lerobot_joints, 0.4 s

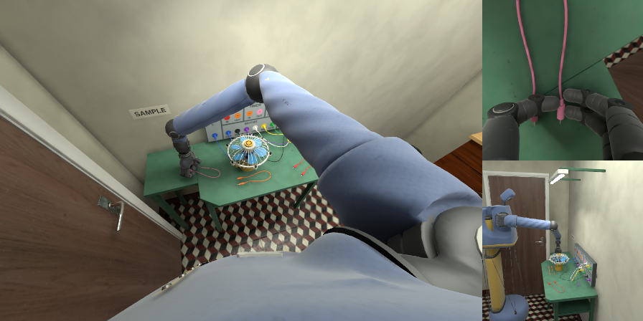R joints 85 0 -120 79 -57 -1 23, 740 162 3, 3 4 -100, -84 54 0, 5, tips 0 -16 159, 15 10 160, -15 13 161. Torso joints 864. Base. Head -12 53. Camera 131 -18 851, 59 -13 -80, -22 -98 0
{"j1.pos": 84.6, "j2.pos": 0.4, "j3.pos": -119.8, "j4.pos": 79.2, "j5.pos": -57.5, "j6.pos": -1.4, "j7.pos": 22.9, "grip.pos": 3, "thumb_x.pos": 0.0, "thumb_y.pos": -15.8, "thumb_z.pos": 158.8, "index_x.pos": 15.2, "index_y.pos": 10.2, "index_z.pos": 159.8, "middle_x.pos": -15.2, "middle_y.pos": 13.3, "middle_z.pos": 160.6, "t1.pos": 863.9, "forward.pos": 0.0, "left.pos": 0.0, "turn_left.pos": 0.0, "pan.pos": -12.5, "tilt.pos": 52.6}

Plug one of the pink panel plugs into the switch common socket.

{"j1.pos": 84.6, "j2.pos": 0.3, "j3.pos": -119.9, "j4.pos": 79.2, "j5.pos": -57.4, "j6.pos": -1.5, "j7.pos": 22.9, "grip.pos": 1, "thumb_x.pos": 0.0, "thumb_y.pos": -13.5, "thumb_z.pos": 157.7, "index_x.pos": 15.2, "index_y.pos": 6.7, "index_z.pos": 159.0, "middle_x.pos": -15.2, "middle_y.pos": 10.4, "middle_z.pos": 159.3, "t1.pos": 863.8, "forward.pos": 0.0, "left.pos": 0.0, "turn_left.pos": 0.0, "pan.pos": -12.5, "tilt.pos": 52.6}
